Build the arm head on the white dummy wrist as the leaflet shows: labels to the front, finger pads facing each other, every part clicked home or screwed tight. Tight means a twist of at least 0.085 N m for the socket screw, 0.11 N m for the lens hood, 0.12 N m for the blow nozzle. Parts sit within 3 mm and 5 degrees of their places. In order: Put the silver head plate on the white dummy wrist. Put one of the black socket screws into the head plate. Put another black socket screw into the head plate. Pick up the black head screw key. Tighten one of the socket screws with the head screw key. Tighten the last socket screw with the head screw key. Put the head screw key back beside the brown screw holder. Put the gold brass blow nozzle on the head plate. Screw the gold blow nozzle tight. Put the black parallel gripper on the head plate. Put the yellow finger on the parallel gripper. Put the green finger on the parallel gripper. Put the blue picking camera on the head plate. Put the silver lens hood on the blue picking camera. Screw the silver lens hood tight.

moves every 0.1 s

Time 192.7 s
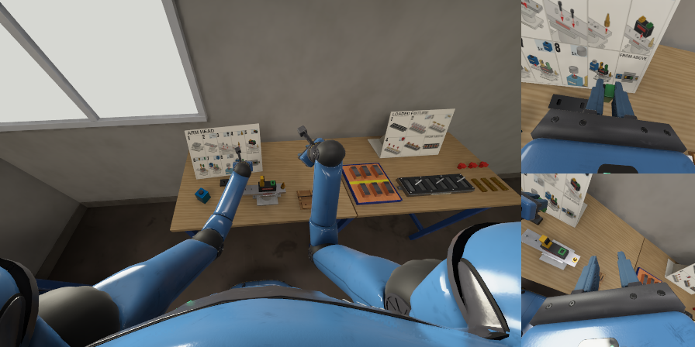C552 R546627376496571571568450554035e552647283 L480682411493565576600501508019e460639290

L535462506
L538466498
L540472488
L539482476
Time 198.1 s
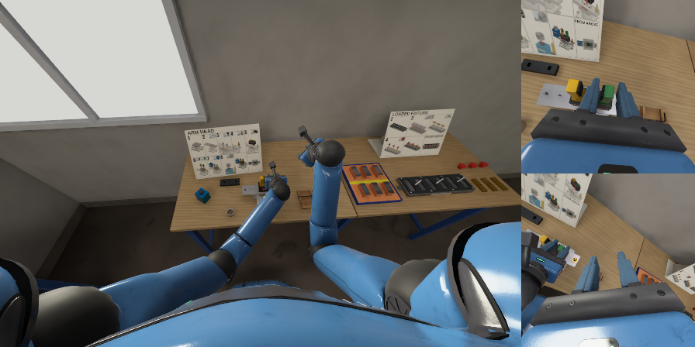C552 R546627376496571571568450554035e552647284 L517677382495564577600499507032e471644274

L500500499
L500494500
L500487500
L500482500
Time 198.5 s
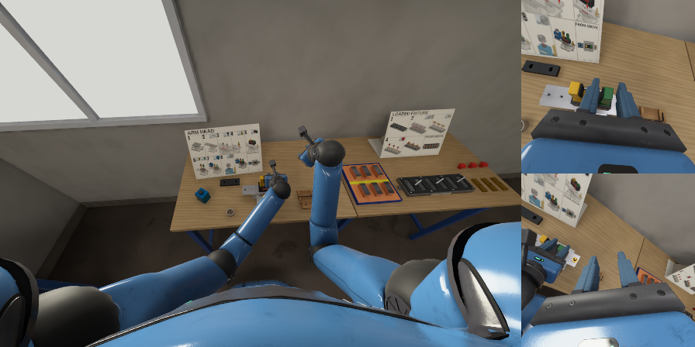C552 R546627376496571571568450554035e552647283 L517673382495564576600499507032e471644274

L498479499
L489480499500497500500
L477483499499494500540
L462490498499490500540
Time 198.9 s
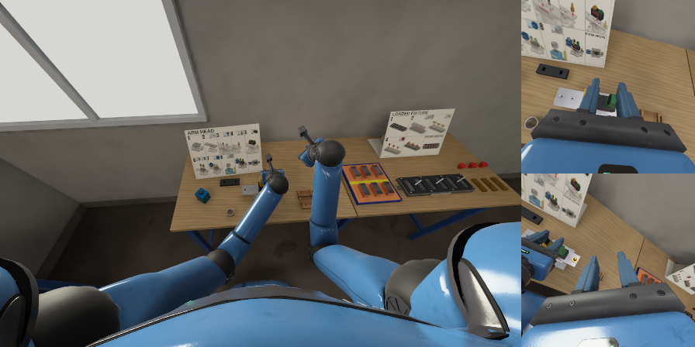C552 R546627376496571571568450554035e551647284 L510665382491565576599499513032e470644275

L451497498499487500540
L447500498498485500539
L447500497498485500500
L447500497499485500500
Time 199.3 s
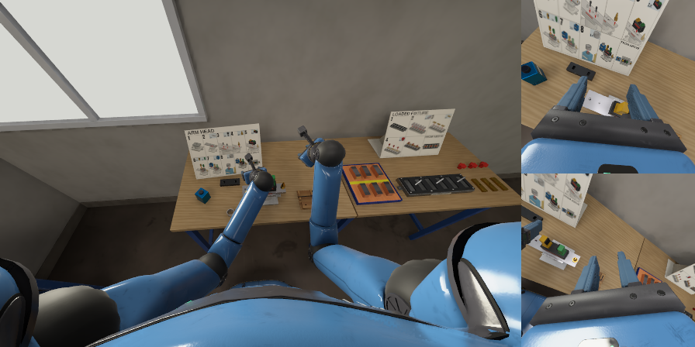C552 R546627376496571571568450554035e552647283 L487665381475567570594499534076e464647273

L447500497499485500500
L447500497498485500500
L447500497498484500500
L447499496499484500500
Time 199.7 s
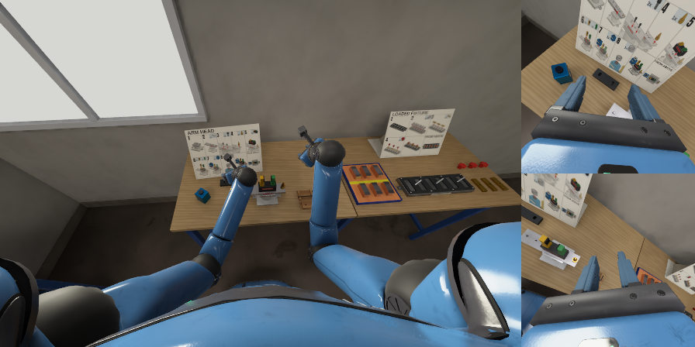C552 R546627376496571571568450554035e552647283 L463665380460568561584500555076e459648273

L447499496499485500500
L448500496499485499500
L448500496499485499500
L448501496499484500500
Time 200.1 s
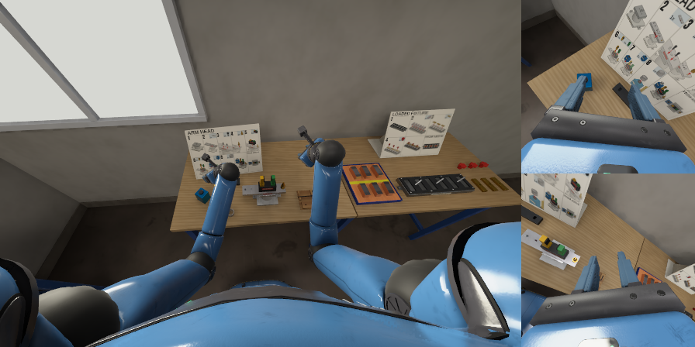C552 R546627376496571571568450554035e552647283 L440665378448570549569500572076e454648274

L449504496499484500500
L453513496499485500500
L459524496499486500500
L472536497500492500500
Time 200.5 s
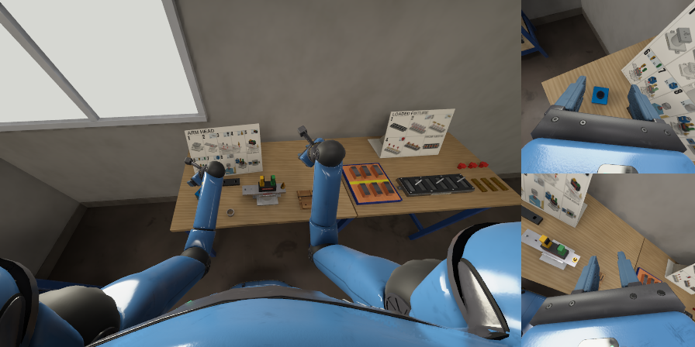C552 R546627376496571571568450554035e552647283 L422671377440571537553501585076e450647277

L485544499
L495547499500500500500
L500545499
L501535499
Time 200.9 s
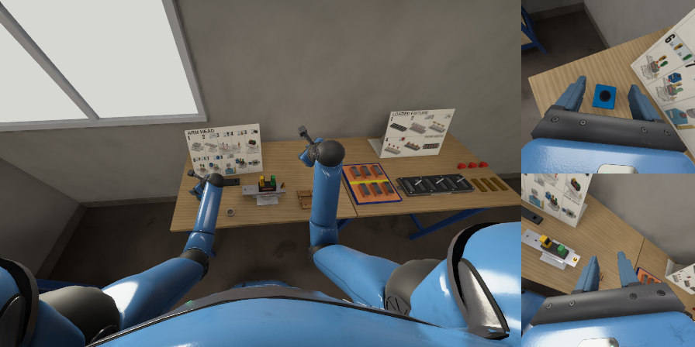C552 R546627376496571571568450554035e552647284 L418691377439571536551501586076e448647276

L501524500
L501514501
L501507500
hold
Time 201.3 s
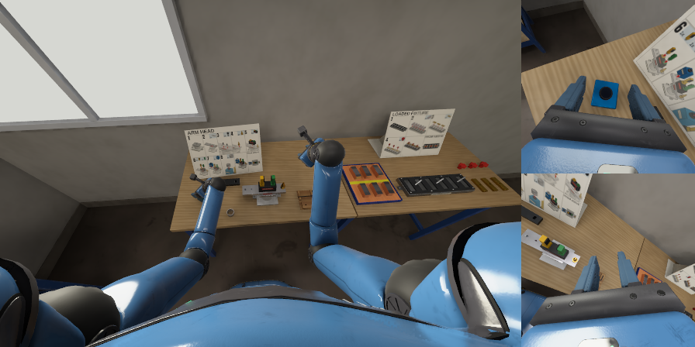C552 R546627376496571571568450554035e552647283 L419699376439571536551500586076e449647276

L500500499
hold
hold
L498509501
L497518501
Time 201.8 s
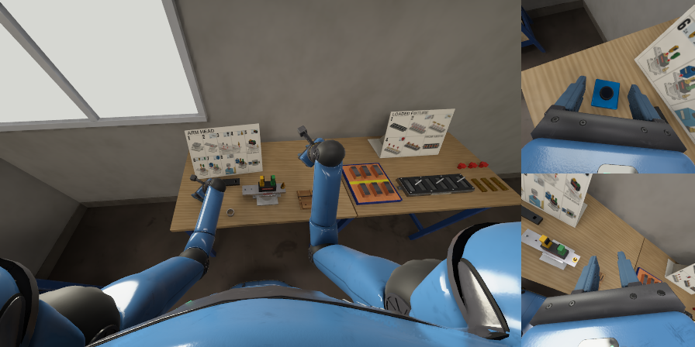C552 R546627376496571571568450554035e552647284 L418702377439571536551501586076e448647277

L498520501
L500517500
L500510499
L500503500
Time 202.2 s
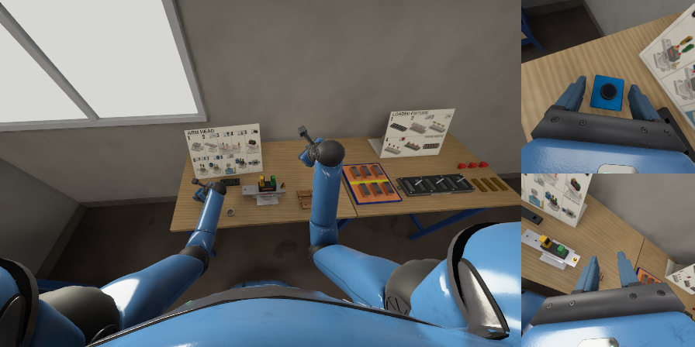C552 R546627376496571571568450554035e552647283 L418708377439571536551501586076e448646278

hold
L500499500500501500461
hold
L500500500500500500500
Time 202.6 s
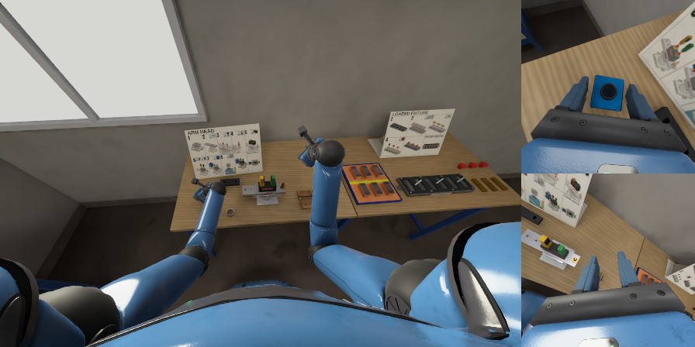C552 R546627376496571571568450554035e552647283 L418708377439571536552501585061e448646278

hold
hold
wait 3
L500495499
L501488499
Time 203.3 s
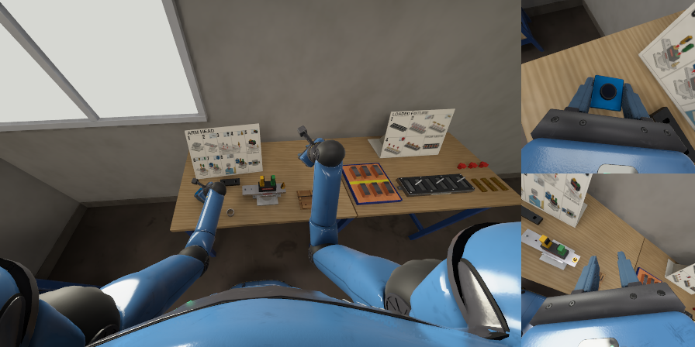C552 R546627376496571571568450554035e552647283 L418707377439571536552501586051e448646278

L501475500
L501464500
L501455500
L502451500501499500500
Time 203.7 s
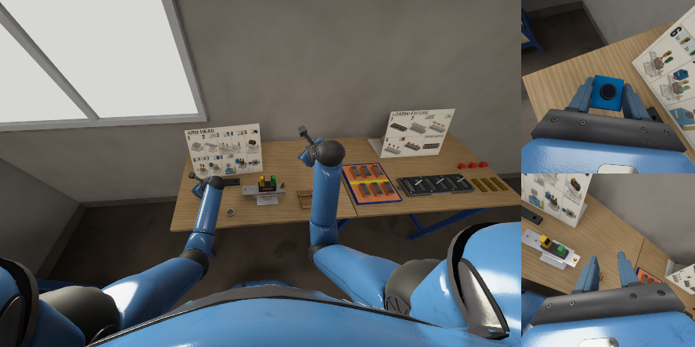C552 R546627376496571571568450554035e552647283 L418693377440571536552500585051e448647276

L508458501503496496500
L514469501506491491500
L517481501512482483500
L518490501516474475500
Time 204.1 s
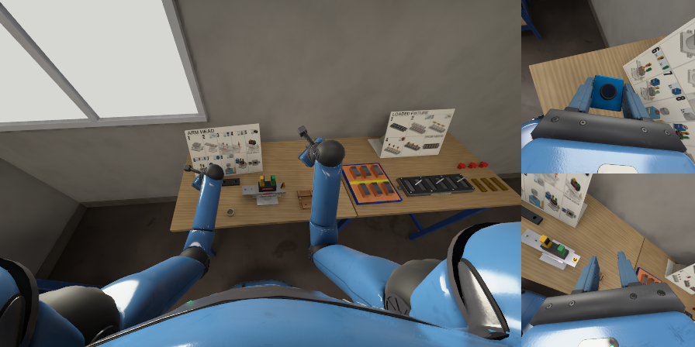C552 R546627376496571571568450554035e552647283 L423679377445576535538485591051e449647277

L520496501516470472500
L522498501515468471500
L524499501512467472500
L525500500510467472500
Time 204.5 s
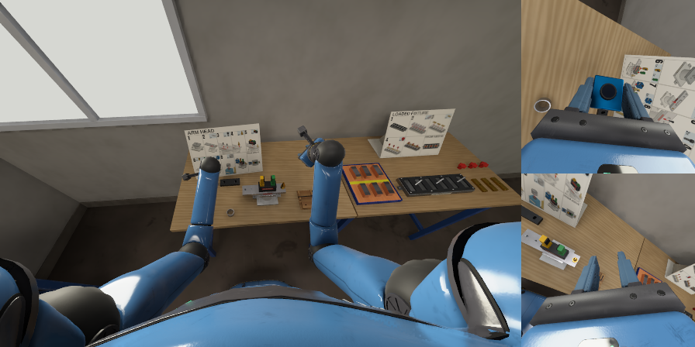C552 R546627376496571571568450554035e552647283 L433679377465588532480460590051e449645281

L526500500508466472500
L526500500506464473500
L526500501503464474500
L526499500501464474500
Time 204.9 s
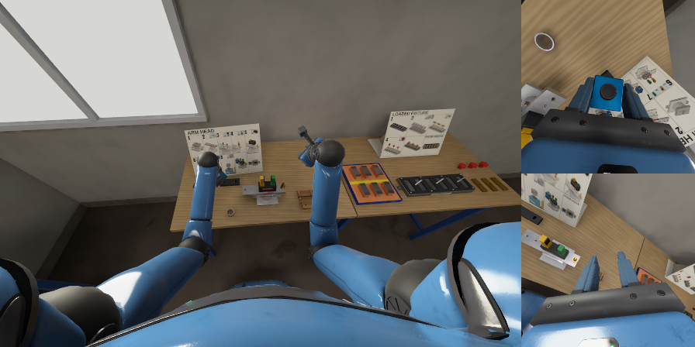C552 R546627376496571571568450554035e552647283 L444679377487595527425473560051e448643284

L526499500499463474500
L526500500497463474500
L526498501495463475500
L526498500492463476500
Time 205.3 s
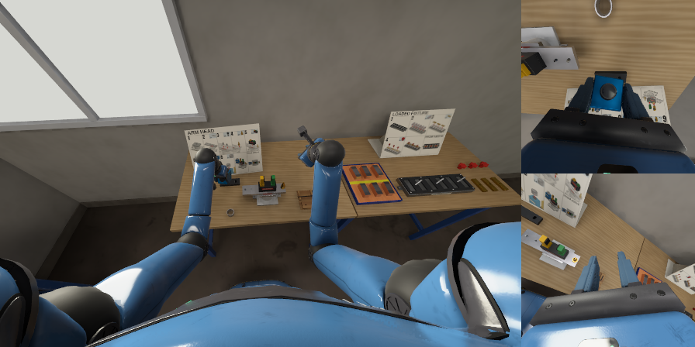C552 R546627376496571571568450554035e552647283 L456679378511597522401509509051e447642288

L526498500490463477500
L525498500488464477500
L525497500485464478500
L526498500483464478500
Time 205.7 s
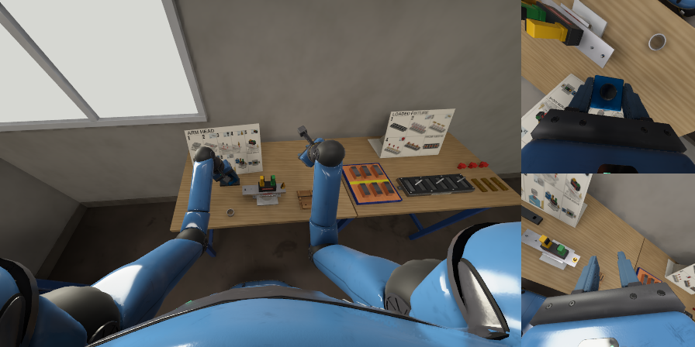C552 R546627376496571571568450554035e552647283 L467679378534593515420537452051e446640290

L526498500481466479500
L525497500479467479500
L525496501477467480500
L525497500475468481500
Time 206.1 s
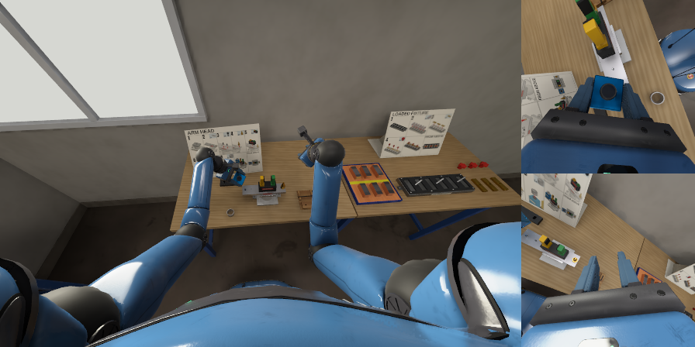C552 R546627376496571571568450554035e552647283 L477679378553584510461534414051e446638293

L524498500473471482500
L521500500474474484500
L513506500484484490500
L505512499
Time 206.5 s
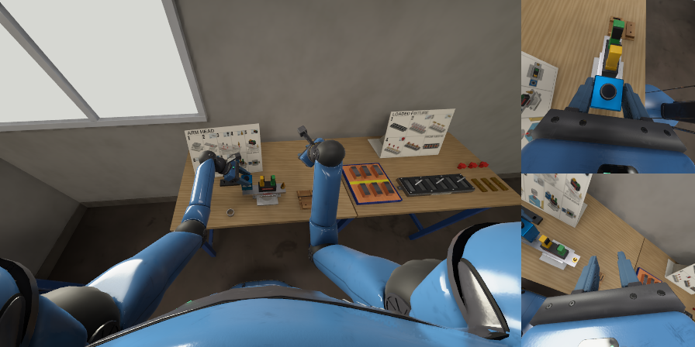C552 R546627376496571571568450554035e552647283 L487680378570571505507500400051e446637295

L501510500
L500505499500500500500
hold
L500500499
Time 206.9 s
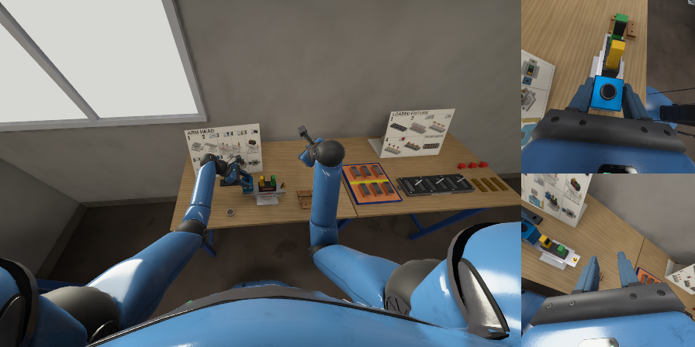C552 R546627376496571571568450554035e552647283 L488683378570571505507500400051e446637295

L500500500
hold
hold
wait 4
L500498499
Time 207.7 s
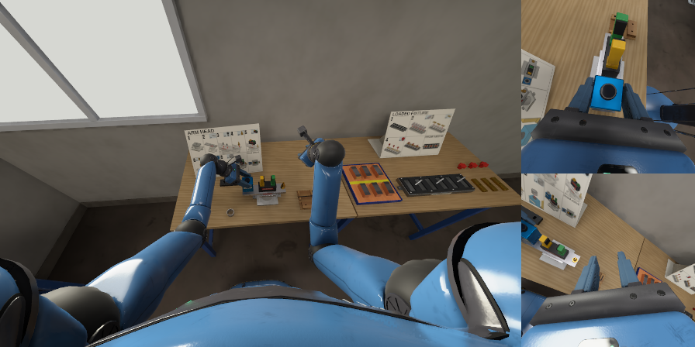C552 R546627376496571571568450554035e552647283 L488683378570571505507500400051e446637295

hold
hold
hold
L501499498
L501500496500501499500
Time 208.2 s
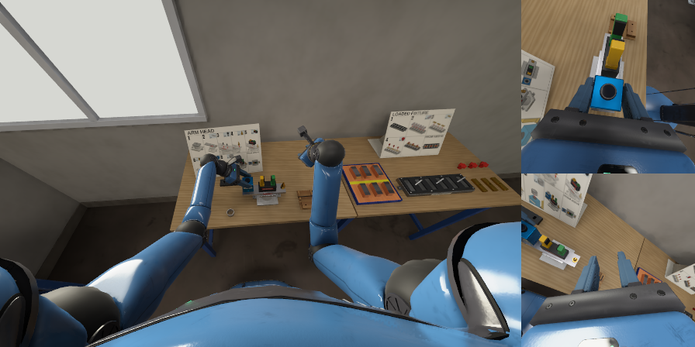C552 R546627376496571571568450554035e552647283 L488683378570571505507500400051e446637295

L501501496
L500501498
L500503499
L500506500
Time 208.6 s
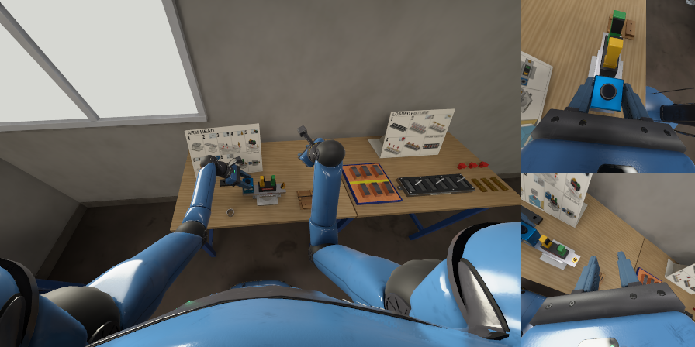C552 R546627376496571571568450554035e552647283 L488684377571570505507500400051e446637295

L500507500
L500507499500500500500
L500504499
hold
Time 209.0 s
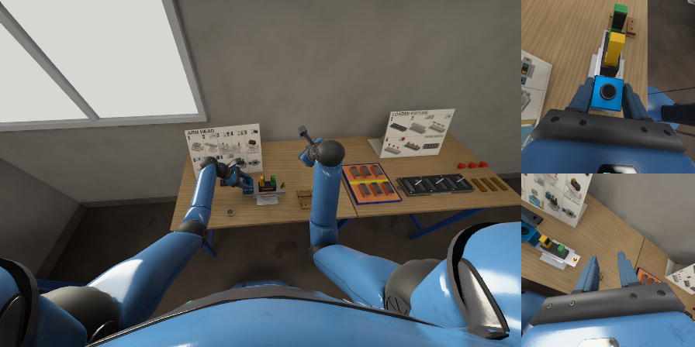C552 R546627377496571571568450554035e552647284 L488686378571570505506500400051e446637295

hold
hold
L500506499
L500509499
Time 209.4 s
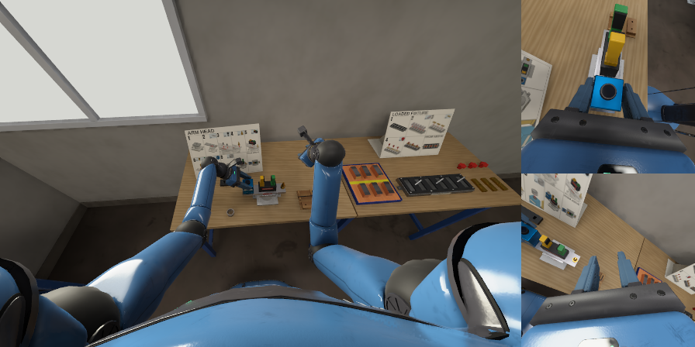C552 R546627377496571571568450554035e552647284 L488686378571570505506500400051e446637296

L501512499
L501515499
L501515499
hold
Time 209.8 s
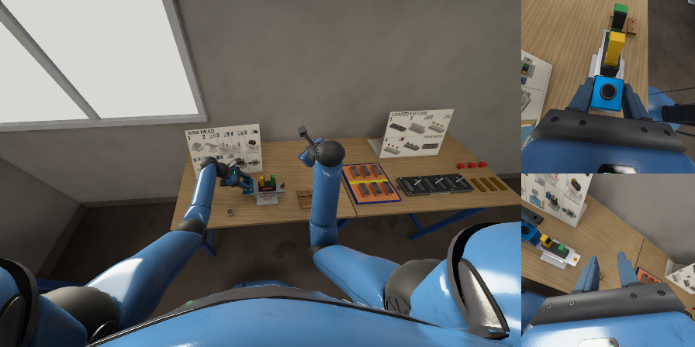C552 R546627377496570571568450554035e552647285 L488687379571570505506501400051e446636298

L501509499
L501504499
L501503499
hold
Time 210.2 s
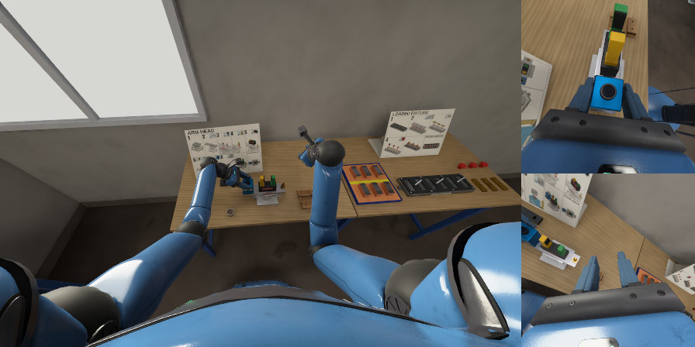C552 R546627376496571571568450554035e552647283 L488687377571570505506501400051e446637295

hold
hold
L501500499
L501497499
